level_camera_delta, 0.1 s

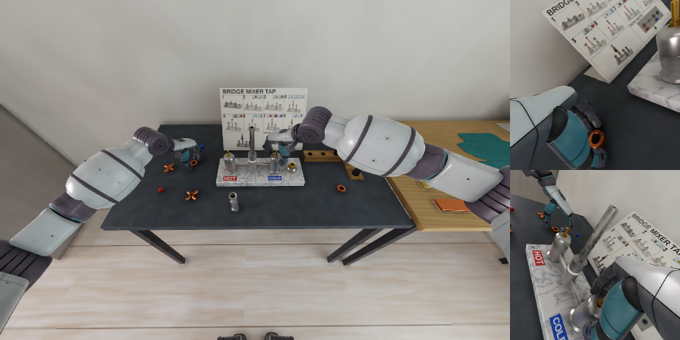R 90 523 511, -1 100 2, -63 -2 78, 53, tips 21 21 153, 33 94 155, 9 94 154. L -302 611 569, 1 100 2, -35 2 -93, 40, tips 21 -27 153, 34 -87 155, 9 -88 154. Base. Head 0 50. Camera 1412, 0 76 64, 100 0 0

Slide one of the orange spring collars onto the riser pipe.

R500500500500500500501t500500500i500501500m500502500 L500502500500500500492t500495500i500505500m500504500 B500500500
